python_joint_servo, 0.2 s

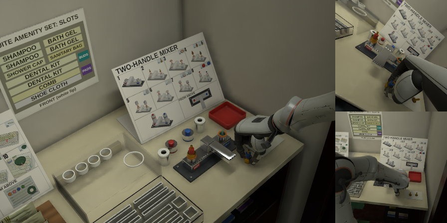R joints 27 -1 136 51 23 -83, 506 -134 27, 0 0 -100, 100 1 0, 10, tips 21 43 176, 22 85 178, 10 64 89, -15 61 79, -31 60 72. Torso joints 408. Base. Camera -11 595 964, 61 -47 -64, -64 -76 -6
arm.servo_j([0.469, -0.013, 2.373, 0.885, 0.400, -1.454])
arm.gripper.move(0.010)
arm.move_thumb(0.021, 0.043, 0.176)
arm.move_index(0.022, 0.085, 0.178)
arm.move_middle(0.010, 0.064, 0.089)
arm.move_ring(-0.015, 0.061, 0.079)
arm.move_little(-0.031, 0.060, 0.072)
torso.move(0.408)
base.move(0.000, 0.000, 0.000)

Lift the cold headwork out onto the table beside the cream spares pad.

arm.move_thumb(0.021, 0.042, 0.176)
arm.move_index(0.022, 0.086, 0.178)
arm.move_middle(0.009, 0.064, 0.089)
arm.move_ring(-0.014, 0.061, 0.079)
arm.move_little(-0.030, 0.059, 0.072)
